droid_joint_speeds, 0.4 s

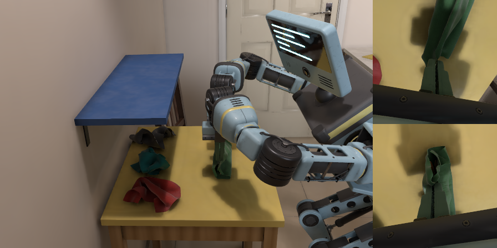R joints 150 22 -93 95 -72 92 -17, 531 -64 67, 0 1 -100, -100 0 0, 2. L joints 145 28 -86 95 104 -100 -20, 544 110 83, 1 1 -100, -100 -1 -1, 2. Torso joints 176. Base. Camera 561 1156 715, 8 -90 -44, -100 -6 -5

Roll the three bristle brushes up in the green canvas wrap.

[-0.01, -0.03, 0.00, -0.12, -0.01, 0.03, -0.08, 0.97, 0.00, -0.05, 0.00, -0.14, -0.02, -0.02, -0.09, 0.98, 0.000, 0.000, 0.000, 0.000]
